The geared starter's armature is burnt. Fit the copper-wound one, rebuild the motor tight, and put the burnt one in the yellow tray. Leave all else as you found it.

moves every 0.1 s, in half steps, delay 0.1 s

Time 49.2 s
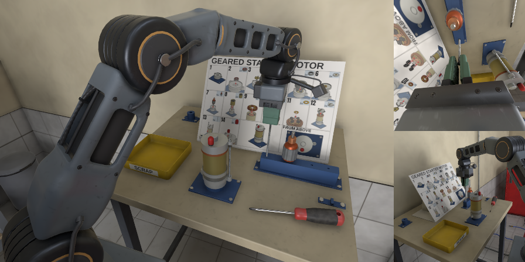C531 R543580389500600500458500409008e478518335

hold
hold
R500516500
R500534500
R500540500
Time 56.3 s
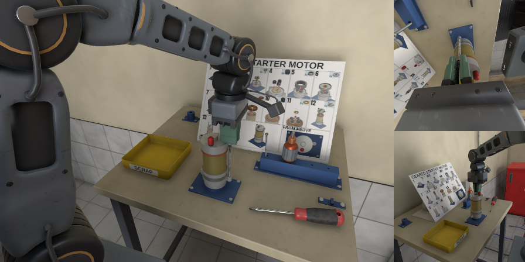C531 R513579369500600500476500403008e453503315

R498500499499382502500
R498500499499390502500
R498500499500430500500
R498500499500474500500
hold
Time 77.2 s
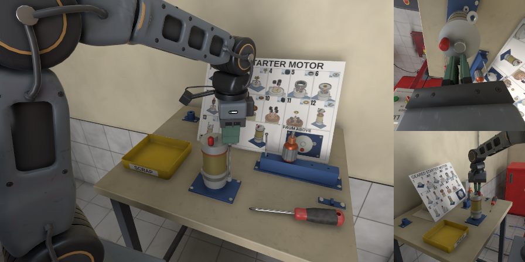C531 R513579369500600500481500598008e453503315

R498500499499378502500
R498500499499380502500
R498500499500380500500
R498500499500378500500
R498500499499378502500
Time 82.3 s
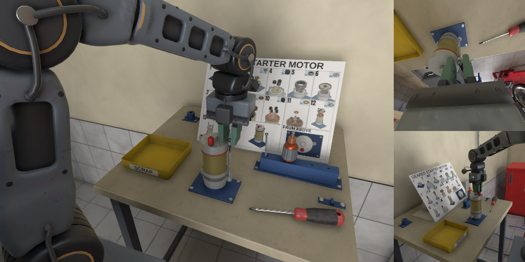C531 R513579369499600500583501444017e453503315

hold
R500498500500500500500
hold
R500500500
R500500500500500500483
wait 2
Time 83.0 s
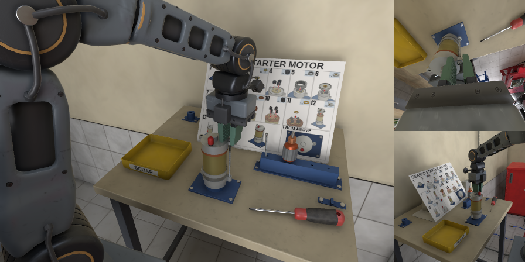C531 R513579369499600500582501443017e453503315

hold
hold
hold
R500500500500492500500
R500500500500450500500
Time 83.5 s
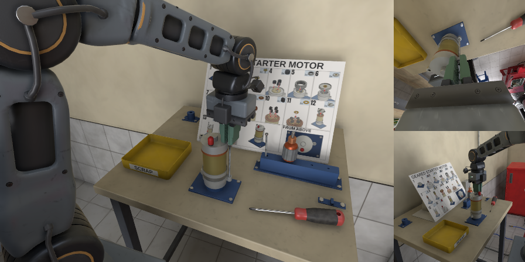C531 R513579369499600500582501443008e453503315

R500500500500404500500
R500500500500384500500
R500500500500380500500
R500500500500380500500
R500500500500380500500
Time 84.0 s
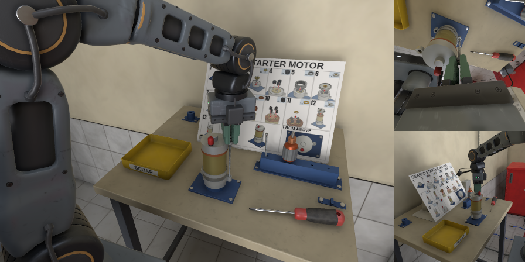C531 R513579369500600500595500530008e453503315

R500500500500378500500
R500500500500378500500
R500500500499380502500
R500500500499380502500
R498500499500380500500
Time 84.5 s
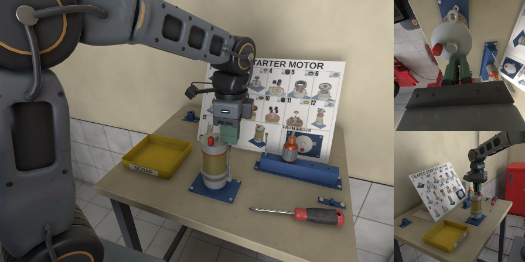C531 R513579369499600500515500599008e454503315

R498500499502378501500
R498500499499378502500
R498500499499380502500
R498500499500380500500
R500500500500380500500
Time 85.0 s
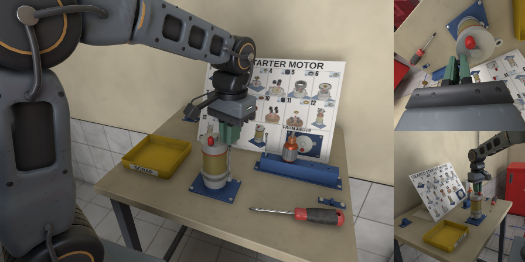C531 R513579369500600500417500556008e453503315

R500500500499378502500
R500500500499378502500
R500500500500378500500
R500500500500380500500
R500500500500380500500
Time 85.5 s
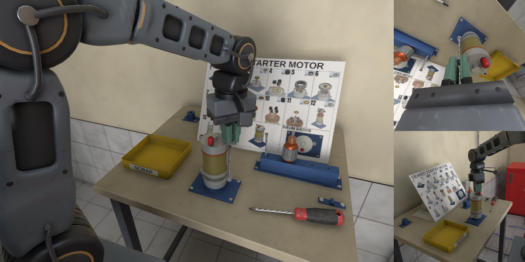C531 R513579369500600500414500449008e453503315

R500500500502380501500
R500500500499380502500
R500500500500378500500
R500500500502378501500
R500500500502388501500
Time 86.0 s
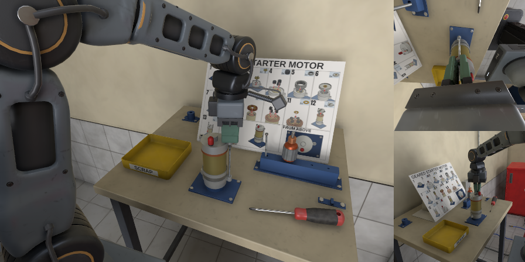C531 R513578369500600500508500400008e453503315

R500500500500428500500
hold
R500500500500496500500
hold
R500500500500500500510
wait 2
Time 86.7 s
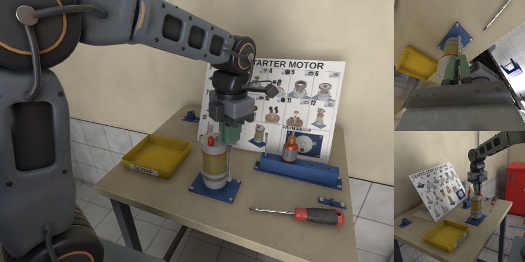C531 R513578369500600500549500413008e453503315

hold
hold
hold
R500500500500508500500
R500500500500550500500
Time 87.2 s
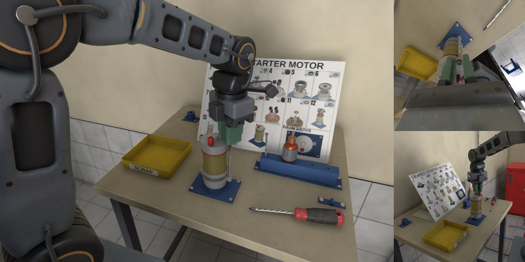C531 R513578369500600500548500412018e453503315

R500500500500596500500
R500500500500616500500
R500500500500620500500
R500500500500620500500
R500500500498622499500
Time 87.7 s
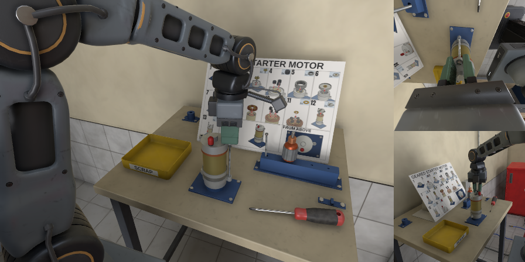C531 R513579369499600500461500408018e453503315

R500500500498622499500
R500500500500620500500
R500500500500620500500
R500500500500622500500
R500500500500622500500
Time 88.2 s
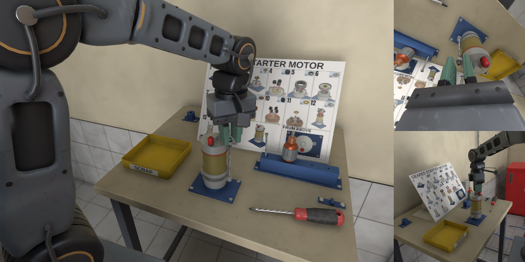C531 R513579369499600500400499496018e453503315

R500500500500620500500
R500500500498620499500
R500500500498620499500
R500500500500622500500
R500500500500622500500
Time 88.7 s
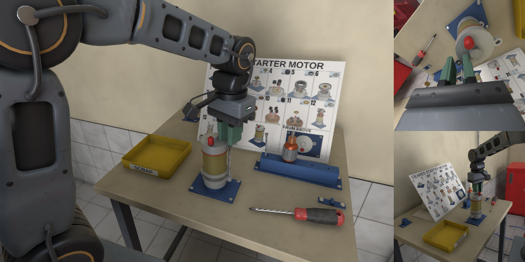C531 R513579369499600500452500588018e453503315

R500500500500620500500
R500500500501620498500
R500500500501622498500
R500500500500622500500
R500500500500620500500
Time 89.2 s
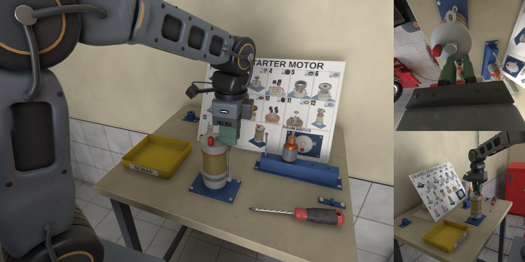C531 R513579369500600500559500581018e453503315

R500500500500620500500
R500500500500622500500
R500500500500622500500
R500500500500620500500
R500500500500612500500
